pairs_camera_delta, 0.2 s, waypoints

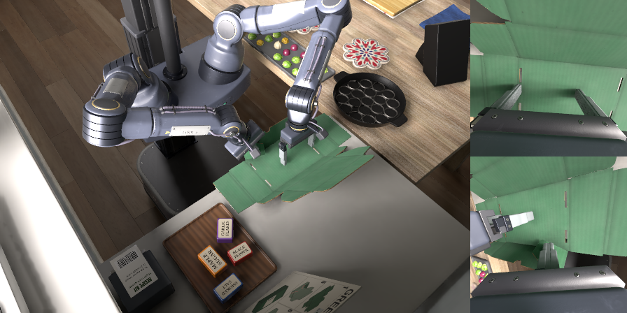R 66 -15 1217, 39 36 85, -71 71 3, 0. L 202 -16 1253, 8 64 76, -79 50 -34, 110. Base. Camera 1034, -1 -58 -82

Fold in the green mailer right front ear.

R: position x=-11 y=+11 z=-13 rotation rx=+0.1 ry=+0.2 rz=+0.0 | L: position x=+1 y=+5 z=+9 rotation rx=+0.7 ry=+0.8 rz=-0.3 grip=+1 | base forward=+0 left=+0 turn_left=+0.0
